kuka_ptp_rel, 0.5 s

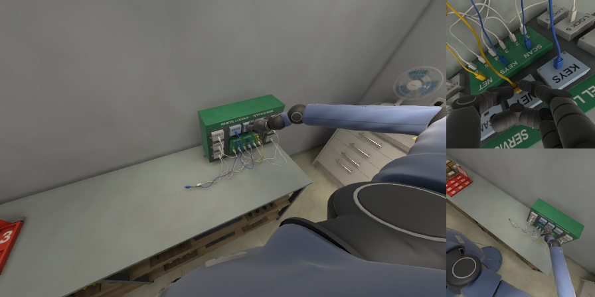R joints 59 83 -80 117 -26 -28 51, 756 -517 289, 72 7 -69, 39 79 48, 0, tips 0 -24 169, 15 4 173, -15 -25 119. Torso joints 931. Base. Head -24 47. Camera 128 -43 926, 62 -27 -73, -40 -92 0

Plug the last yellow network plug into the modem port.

PTP_REL {A1 0.09, A2 -0.50, A3 0.19, A4 -0.65, A5 -0.42, A6 0.29, A7 0.08}
GRIP(0.2)
